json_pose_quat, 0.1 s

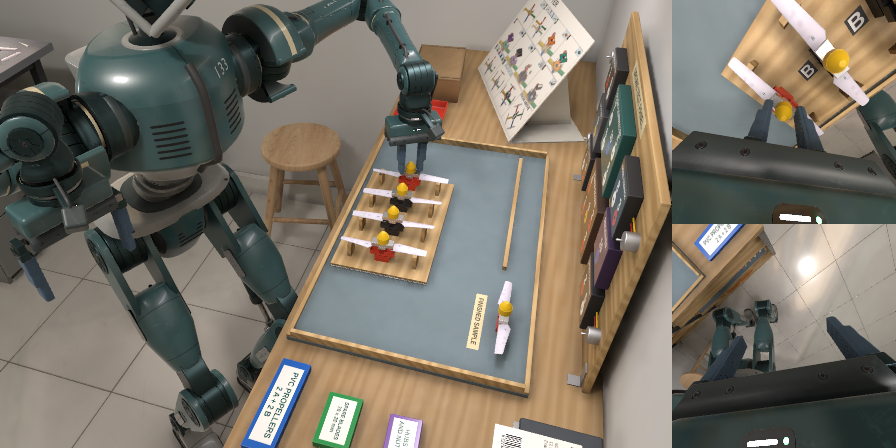R 280 -302 1059, 0 0 -100, 4 -100 0, 110. L 282 399 850, 0 0 -100, -58 -82 0, 30. Base. Camera 910 -468 1589, -54 54 -65, 73 69 -3
{"right": {"position": [0.280, -0.302, 1.059], "rotation": [0.000, 1.000, 0.021, 0.000], "gripper": 0.110}, "left": {"position": [0.282, 0.399, 0.850], "rotation": [0.001, -0.953, 0.303, 0.002], "gripper": 0.030}, "base": [0.000, 0.000, 0.000]}

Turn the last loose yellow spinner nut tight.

{"left": {"rotation": [0.003, -0.999, 0.046, 0.002]}}
